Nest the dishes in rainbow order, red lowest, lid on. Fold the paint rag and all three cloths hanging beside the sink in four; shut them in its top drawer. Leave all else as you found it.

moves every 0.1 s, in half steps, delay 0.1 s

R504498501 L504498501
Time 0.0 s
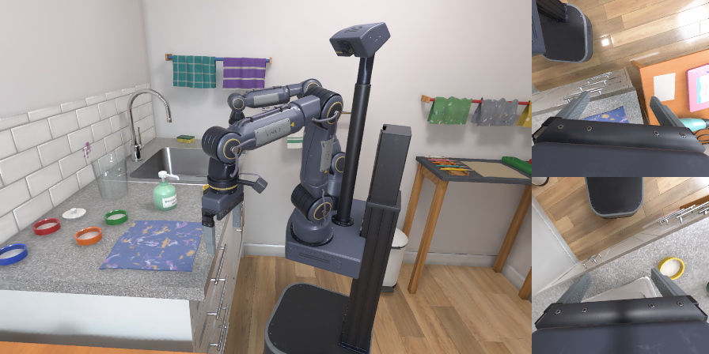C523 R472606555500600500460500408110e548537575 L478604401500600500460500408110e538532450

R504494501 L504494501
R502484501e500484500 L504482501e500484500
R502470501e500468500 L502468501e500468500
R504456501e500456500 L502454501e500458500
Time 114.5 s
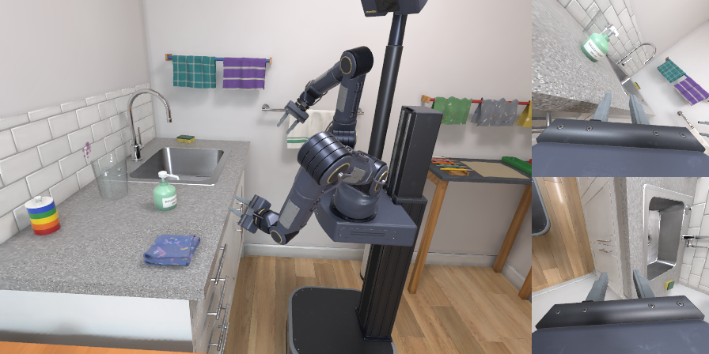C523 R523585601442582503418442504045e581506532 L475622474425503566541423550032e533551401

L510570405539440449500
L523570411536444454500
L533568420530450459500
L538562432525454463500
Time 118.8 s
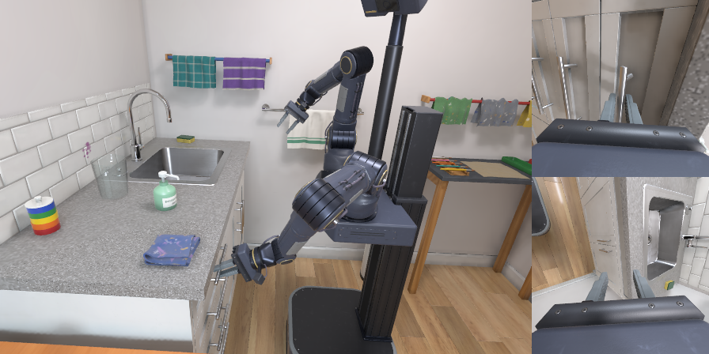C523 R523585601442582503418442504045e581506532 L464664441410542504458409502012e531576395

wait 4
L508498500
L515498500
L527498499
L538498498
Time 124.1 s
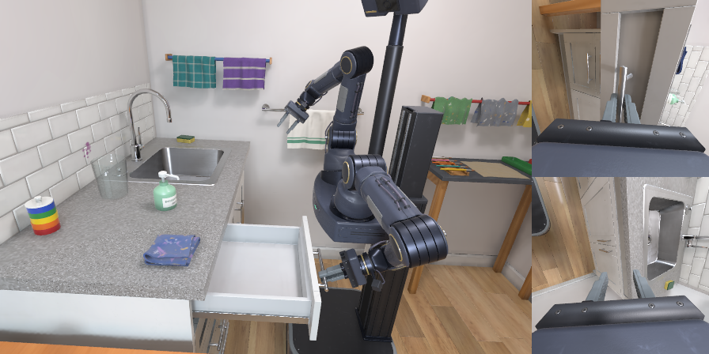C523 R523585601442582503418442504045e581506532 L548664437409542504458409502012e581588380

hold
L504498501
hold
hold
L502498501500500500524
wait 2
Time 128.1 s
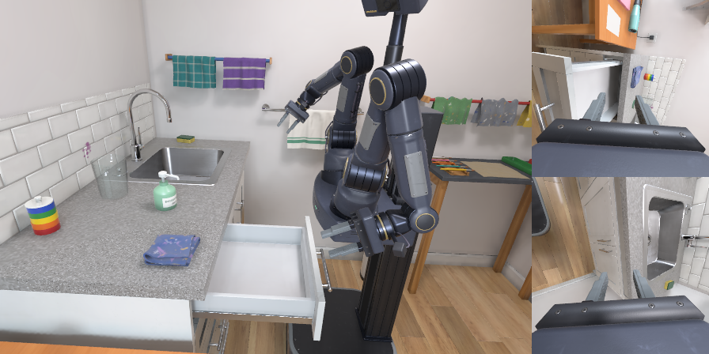C523 R523584601442582503418442504045e581505532 L541611408409542504458409501053e570513417

R502468501e499464502 L502466501e499466498
R500480500e499476502 L500478500e498478499
L499492502e500492500
Le499498502
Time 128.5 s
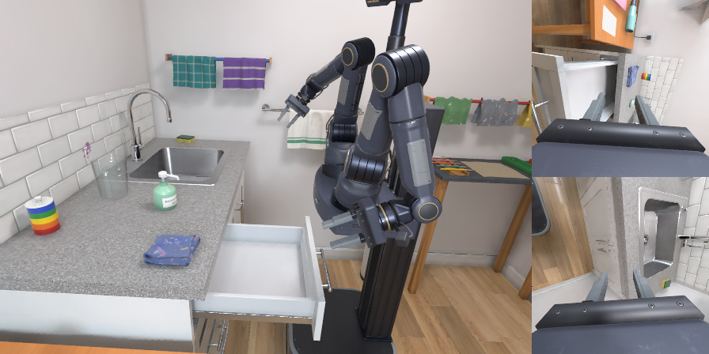C523 R523578601442582503418442504045e581498532 L541605408409542504458409502053e570507417

hold
hold
hold
L501498502498502499500
R501500502 L497500503496508499500
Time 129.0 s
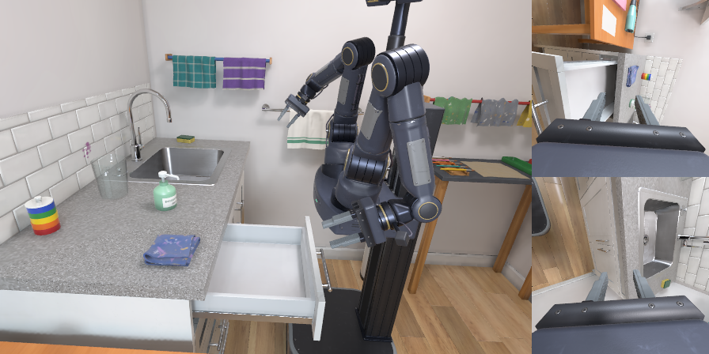C523 R523578601442582503418442504045e581498532 L541605408409542504458409501053e570507417

L491504508490520499500
L484508512483534501500
L479512517477548502500
L474516520470562504500e468514487
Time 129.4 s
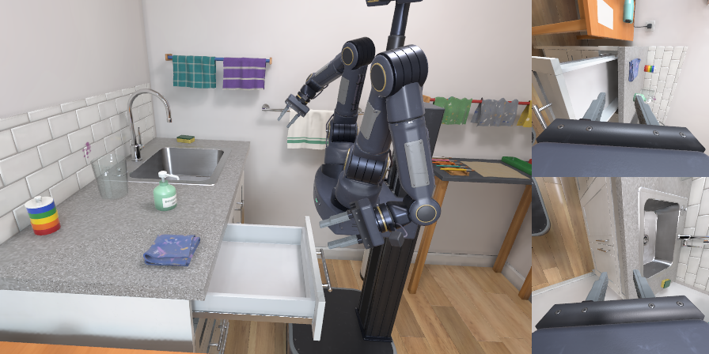C523 R523578601442582503418442504045e581498532 L539606409410543511458410511053e569507416

L469520520463576506500e458518486
L467524522457588511500e456518487
L463526519451598517500e450520492
L460526516449606525500e442522498
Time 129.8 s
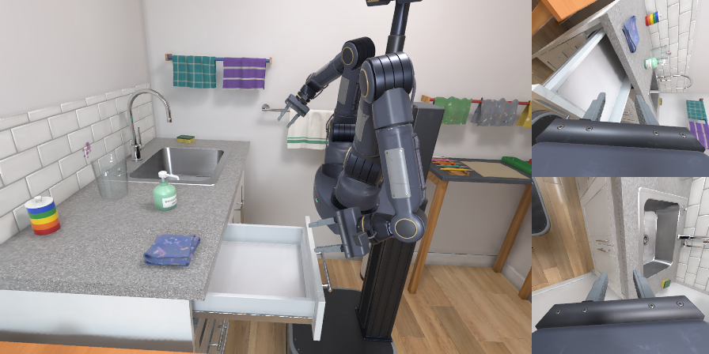C523 R523578601442582503418442504045e581498532 L532610413426548548483418555053e561511413

L452528509448618531500e434524504
L443528503448624535500e430522511
L430526497451628540500e428522521
L412520494454632545500e424520533
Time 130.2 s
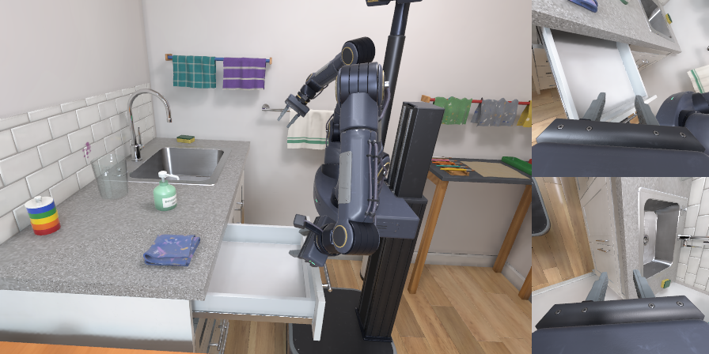C523 R523578601442582503418442504045e581498532 L522617415469560573554448566053e548516414

L394514493455634548500e423520545
L380506497458632544500e425516553
L376498506460626539500e431514559
L367494516461622535500e437512567
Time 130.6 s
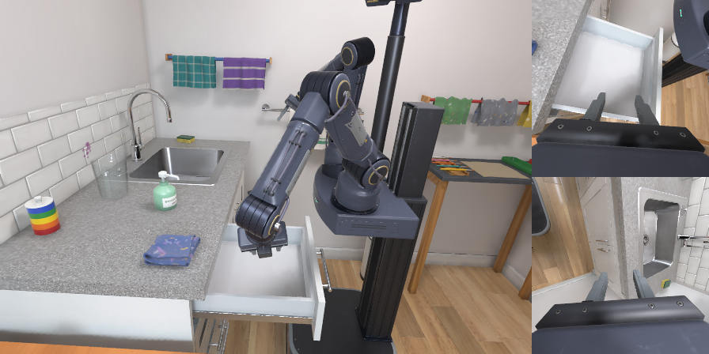C523 R523578601442582503418442504045e581498532 L503620413510579561599484505053e531520422

L363490528462614531500e444512573
L366482539463604527500
L367474550464598525500
L378468555467584522500
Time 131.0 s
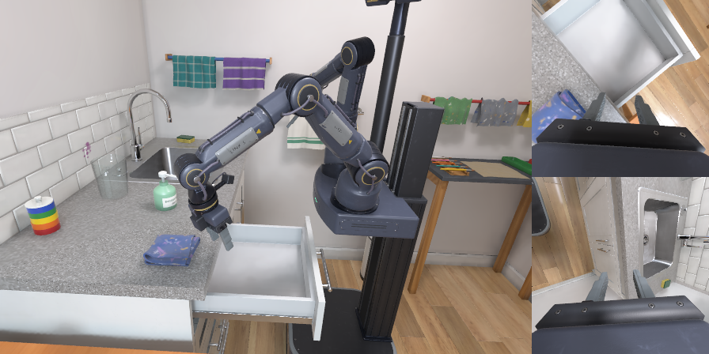C523 R523578601442582503418442504045e581498532 L470618418525596512562494421053e519523437

L392464559471572521500
L409464557476560518500
L427466552480548513500
L446472543485536510500
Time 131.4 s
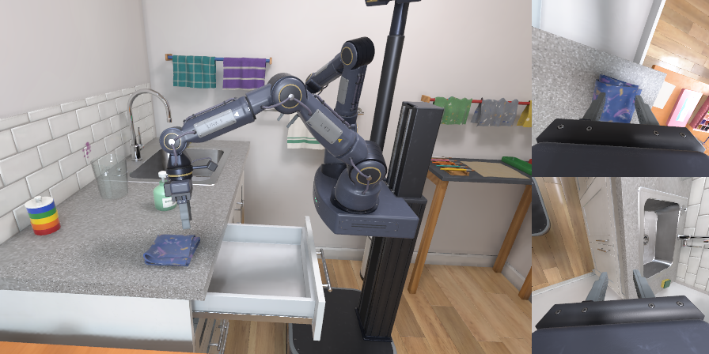C523 R523578601442582503418442504045e581498532 L448612428510598483517482403053e513524451

L470482527491522508500
L488492513
hold
L502498501500500500500
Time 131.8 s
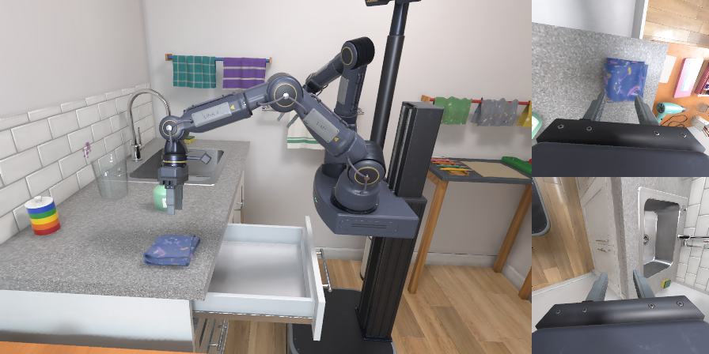C523 R523578601442582503418442504045e581498532 L438607436499596473496473404053e512524457

hold
hold
L502504499
L502514499
L502528499
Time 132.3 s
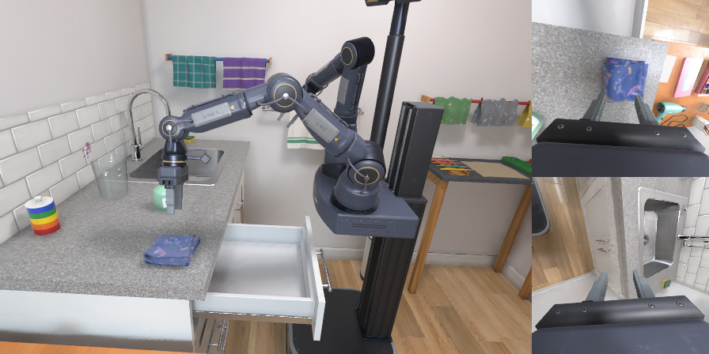C523 R523578601442582503418442504045e581498532 L438607436499596473496473404053e512524457

L502540499
L502550499
L501560498
L501560498
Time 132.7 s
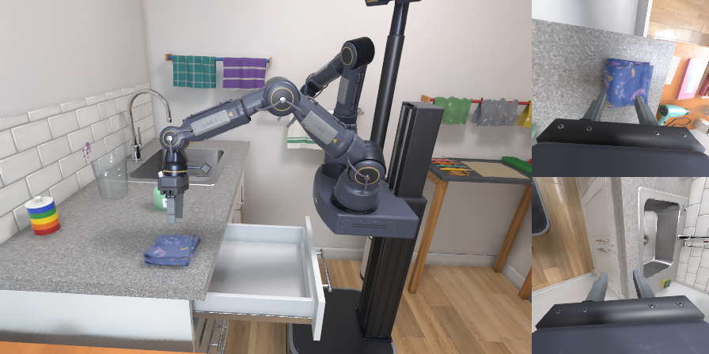C523 R523578601442582503418442504045e581498532 L438615436499596473496473404053e510527457

L503550497
L502538499
L502530501
L502522501
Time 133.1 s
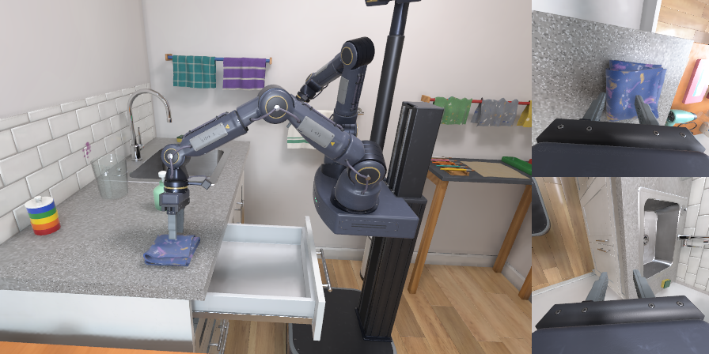C523 R523578601442582503418442504045e581498532 L438627435499596473496473404053e507532457

L502518499
L502514499
L502510501
hold
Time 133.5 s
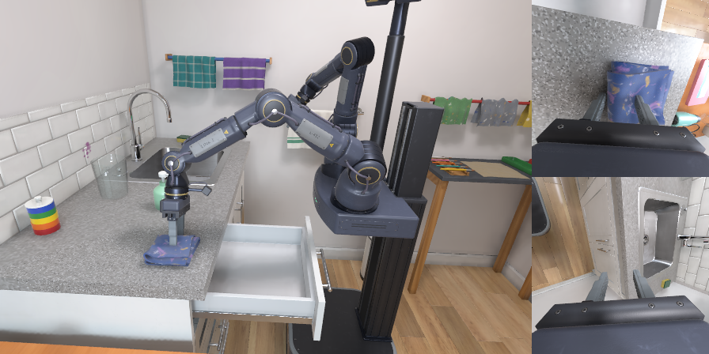C523 R523578601442582503418442504045e581498532 L438631435499596473496473404053e505535457

hold
L502502501500500500496
L502502499
L503500497498498499495
L502500494
L502500492
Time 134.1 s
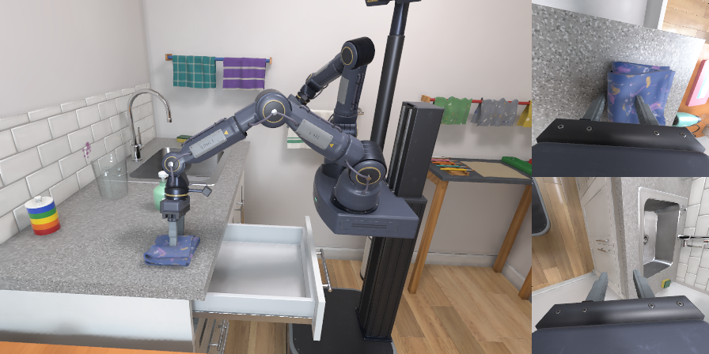C523 R523578601442582503418442504045e581498532 L438632435499596473496473404053e505535457

L502498492500500500495
L502498492
L502496494499500502495
L501496496
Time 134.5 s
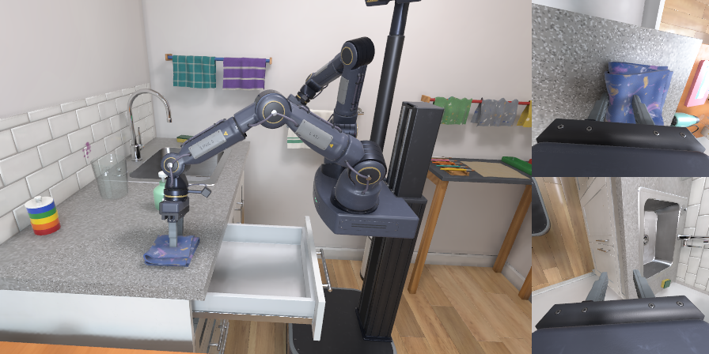C523 R523578601442582503418442504045e581498532 L438632433500596472496472404038e505535456

L501496496500500500495
L502496494
L502498494500500500495
L502496494
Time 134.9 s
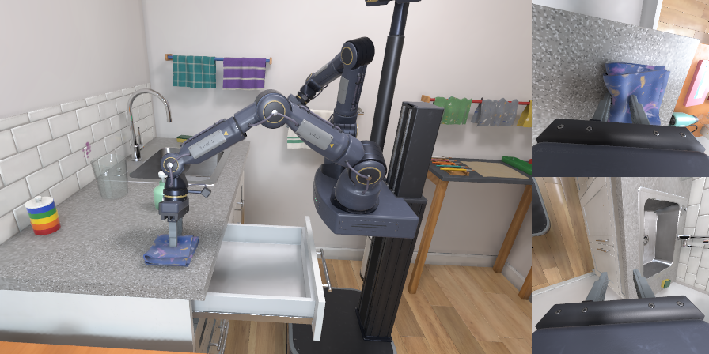C523 R523578601442582503418442504045e581498532 L438631432499596472496472404028e505535456

L501496496500500500495
L501498496
L502500499500500500495
hold
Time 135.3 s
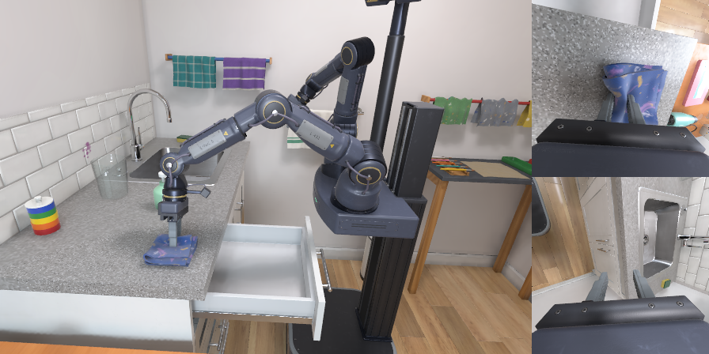C523 R523578601442582503418442504045e581498532 L437631431499596472496472404019e505535455

L502498501500500500495
hold
L502500501502500501495
hold
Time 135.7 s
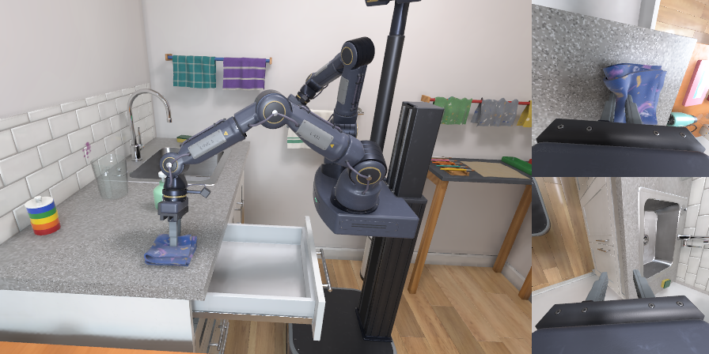C523 R523578601442582503418442504045e581498532 L437631431499596472496472404014e505535455

hold
hold
L502498501500500500495
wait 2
L502500501
hold
L502498501
L502492499
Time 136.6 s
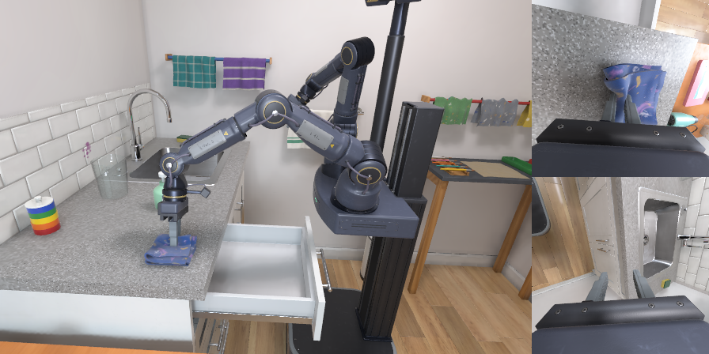C523 R523578601442582503418442504045e581498532 L437631431499596473496473404013e505535455

L503486497
L501478496
L502470494
L502464494498500499505
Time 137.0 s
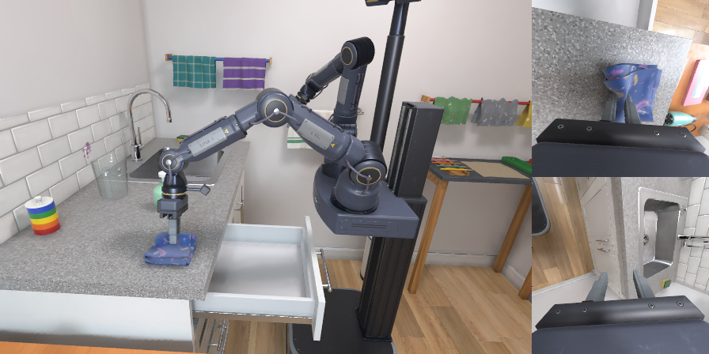C523 R523578601442582503418442504045e581498532 L437628430499596473496473404013e506534454

L502462492
L502464494
L502468494
L501474496
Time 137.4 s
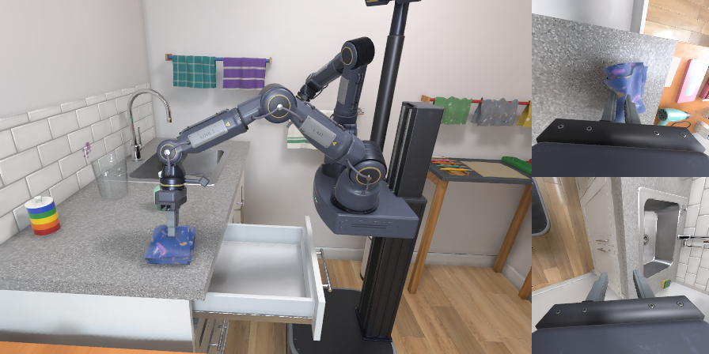C523 R523578601442582503418442504045e581498532 L437621429500596472496472404013e508531454

L501480496
L502488499
hold
hold
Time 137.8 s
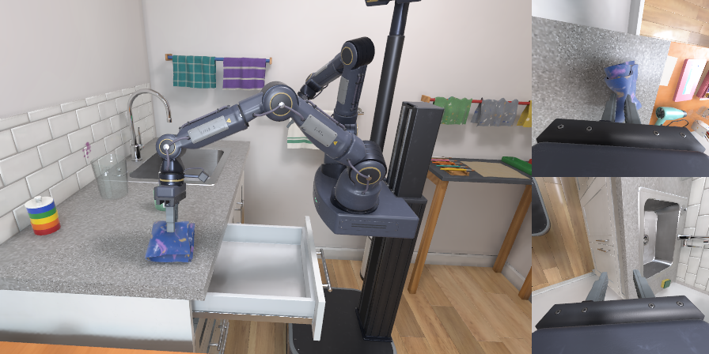C523 R523578601442582503418442504045e581498532 L437617428500596472496472404013e509529453

hold
L502490499
L505480495
L509466490
L515456485
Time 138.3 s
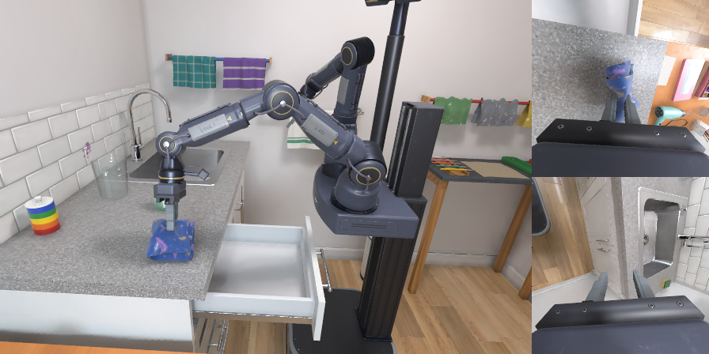C523 R523578601442582503418442504045e581498532 L438615427500596472496472404013e510528453

L521452483
L532454484
L546468486
L559482490
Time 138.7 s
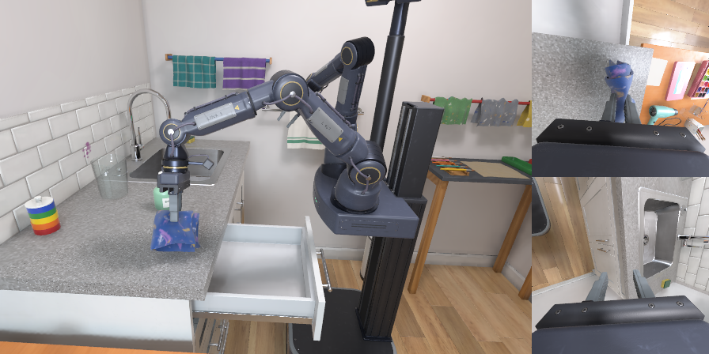C523 R523578601442582503418442504045e581498532 L443605424499596472496472404013e515522451

L569494491500500500500
L573498494
L574500494
L572502496
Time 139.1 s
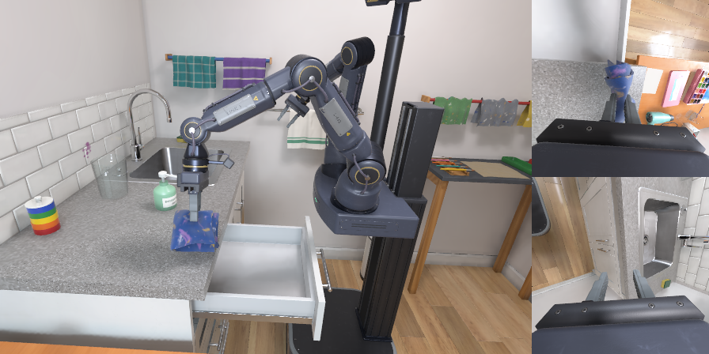C523 R523578601442582503418442504045e581498532 L455604422499596472496472404013e525512449

L574502494
L577502493
L574502494
L574502494
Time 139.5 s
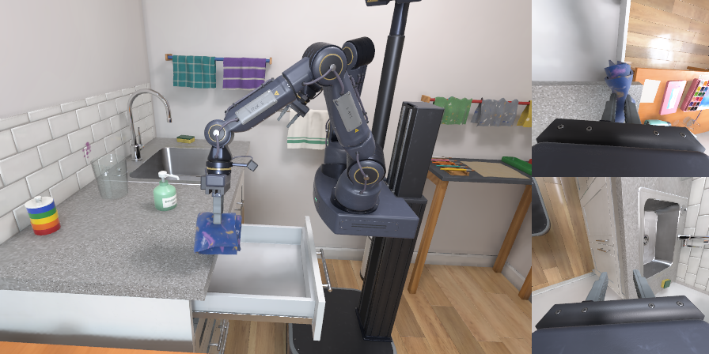C523 R523578601442582503418442504045e581498532 L473605421499596472496472404013e536505447

L572504496
L568508496
L559516496
L554522494
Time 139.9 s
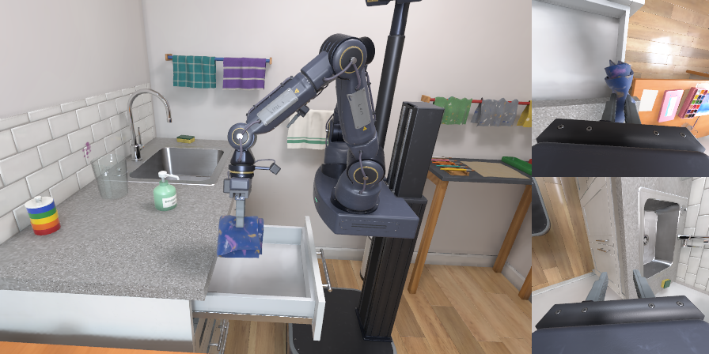C523 R523578601442582503418442504045e581498532 L487607419499596472496472404013e546500444

L545526496
L536530498
L528536497
L523540498
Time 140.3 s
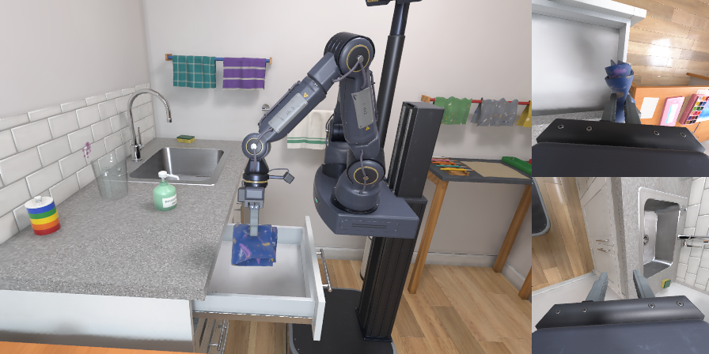C523 R523578601442582503418442504045e581498532 L496614419499596472496472404013e549500443

L517544499
L513550499
L508552500
L506554500
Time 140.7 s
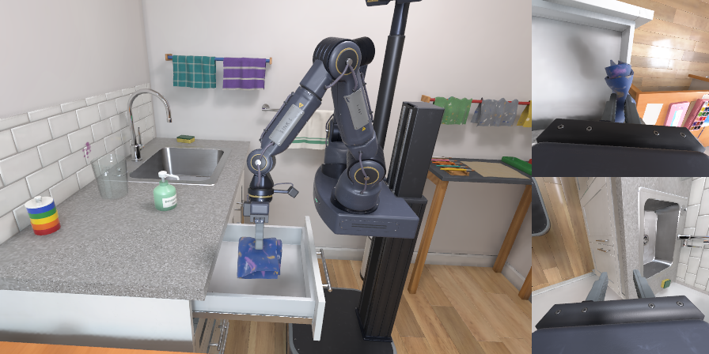C523 R523578601442582503418442504045e581498532 L499624418500596472496472404013e543502444

L506556500
L506556500
L506556502
L506556502
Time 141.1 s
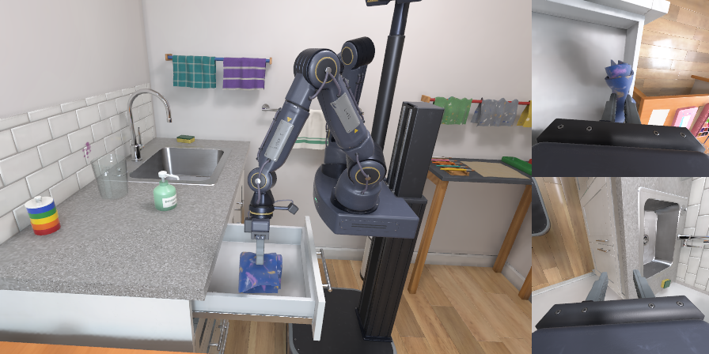C523 R523578601442582503418442504045e581498532 L499637418500596472496472404013e532508446

L506554502
L505548504
L504538507
L503530511
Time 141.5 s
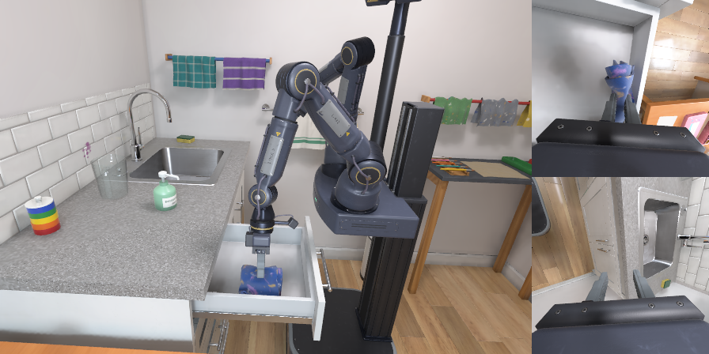C523 R523578601442582503418442504045e581498532 L500648419500596472496472404013e521516449

L502526515
L501524517
L503524520
L505524520
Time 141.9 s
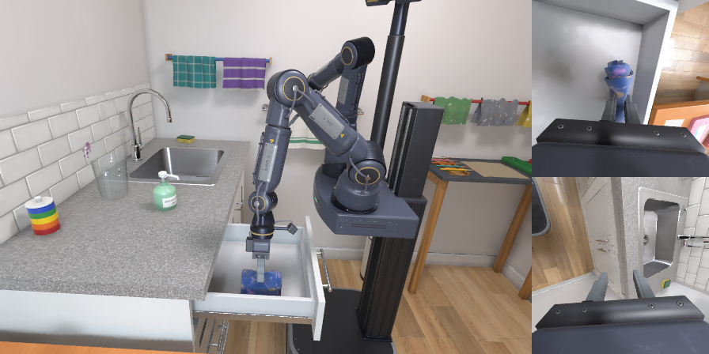C523 R523578601442582503418442504045e581498532 L500654422499596472496472404013e515522453

L503524520
L503522518
L501522517
L503522518
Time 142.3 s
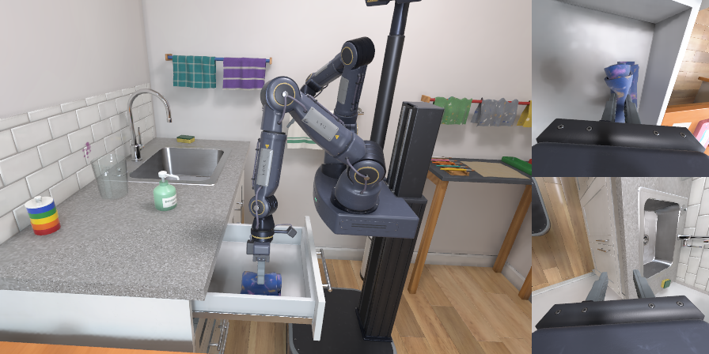C523 R523578601442582503418442504045e581498532 L501659426500596472496472404013e510527459

L501522517
L502522515
L502522513
L502522513
